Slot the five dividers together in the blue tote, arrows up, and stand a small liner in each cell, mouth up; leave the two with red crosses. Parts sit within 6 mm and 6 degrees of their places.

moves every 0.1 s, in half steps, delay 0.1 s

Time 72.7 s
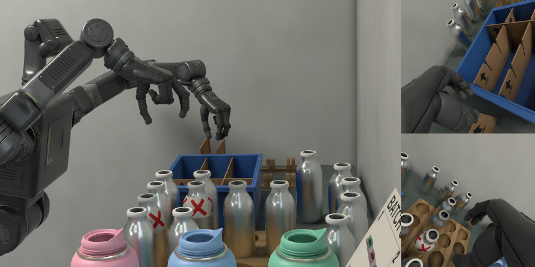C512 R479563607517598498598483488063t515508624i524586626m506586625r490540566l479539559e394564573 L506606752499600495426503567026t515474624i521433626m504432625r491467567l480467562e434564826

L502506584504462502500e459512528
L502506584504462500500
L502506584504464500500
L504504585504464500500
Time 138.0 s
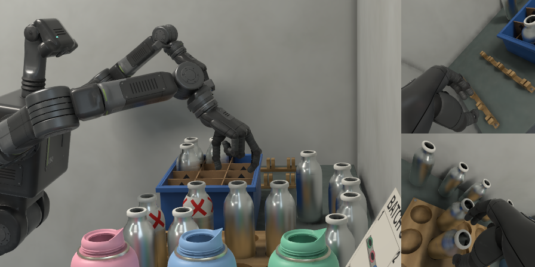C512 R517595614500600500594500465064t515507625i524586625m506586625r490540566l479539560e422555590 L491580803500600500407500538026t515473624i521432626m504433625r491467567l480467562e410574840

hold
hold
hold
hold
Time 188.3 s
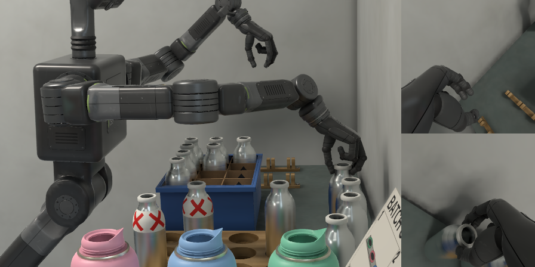C512 R584608642500600500599500487032t515521625i524569626m506568626r490540566l479539559e496554596 L545555778500600500407500538026t515473624i521432626m504433625r491467567l480467562e468555811

Rt500506499i500497499m500498499
Rt501512497i499495498m500497498r500500497l500500498
R498494499t501516497i499494498m500497498l501500497
R493468506t501513497i499493498m500495498r500500497
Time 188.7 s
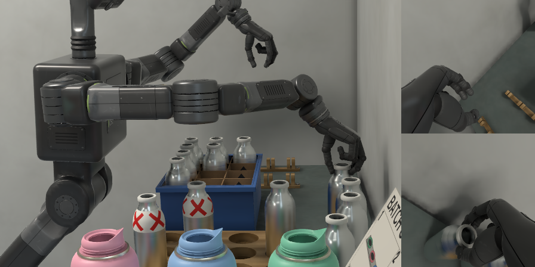C512 R584608642500600500599500487031t515521624i524568626m506567625r490540565l478539559e496554596 L545555778500600500407500538026t515473624i521432626m504433625r491467567l480467562e468555811

R485438515500498500500t501513498i499492498m500494498r500500497l501501497
R468424534500490500500t501514497i499491498m500493497r500500497
R449426552500482500500l500500498
R439434563500480500500r500500497l500500498
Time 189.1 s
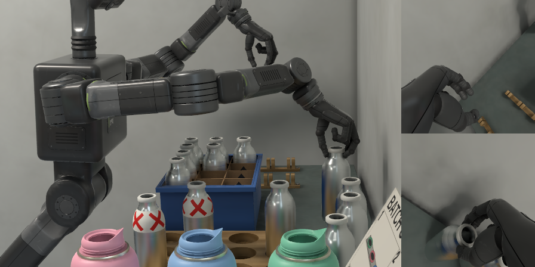C512 R579596648500600500600500492030t515523624i524568625m506567625r490540561l479540555e496549596 L545555778500600500407500538026t515473624i521432626m504433625r491467567l480467562e468555811

R439438565500480500500l500500498
R440440567500480500500
R441440566500480500500r500501498l500501498
R438440567502480501500
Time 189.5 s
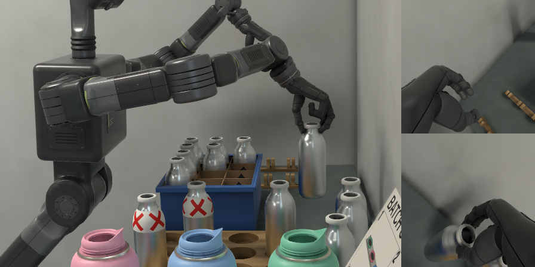C512 R567584662500600500600500507030t515523624i524568625m506567625r490540558l479540553e495541595 L545555778500600500407500538026t515473624i521432626m504433625r491467567l480467562e468555811

R438440567502480501500
R438442567499480502500r499501499l500501499
R437446568499480502500
R433454573500480500500
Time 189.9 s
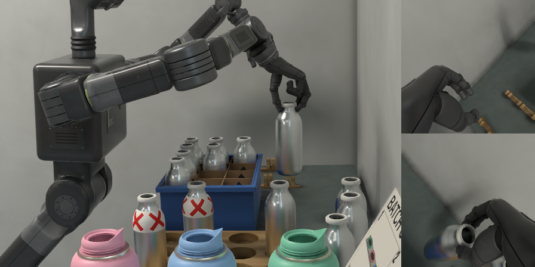C512 R554572677500600500598500521029t515523624i524568625m506567625r490541557l478542551e495535599 L545555778500600500407500538026t515473624i521432626m504433625r491467567l480467562e468555811

R433462573500478500500r500502499
R429470576500476500500
R429474576502478501500
R427478577502476501500
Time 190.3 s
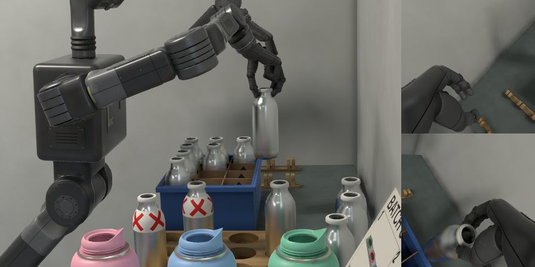C512 R540565693500600499593500537029t515523624i524568625m506567625r490543556l478542551e495529607 L545555778500600500407500538026t515473624i521432626m504433625r491467567l480467562e468555811

R433482573500476500500
R446502557500482500500
R466522533500492500500
R484522512
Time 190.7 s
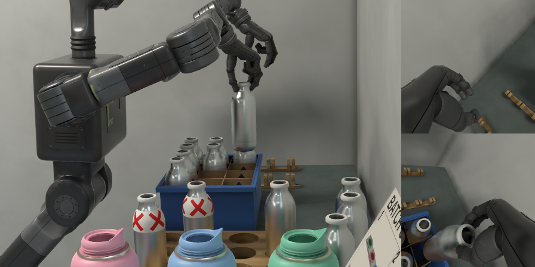C512 R527564707500600499587500550029t515523624i524568625m506567625r490543556l478542551e496527616 L545555778500600500407501538026t515473624i521432626m504433625r491467567l480467562e468555811

R493506501502498501500
hold
hold
R493516495504500500500
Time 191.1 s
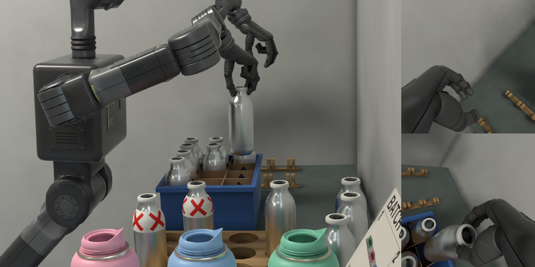C512 R526566708500600500586500551029t515523624i524568625m506567625r490543556l478542551e496528616 L545555777500600500407500538026t515473624i521432626m504433625r491467567l480467562e468555811

R492536492507500499500
R493548490
R496548494503500499500
R497558497
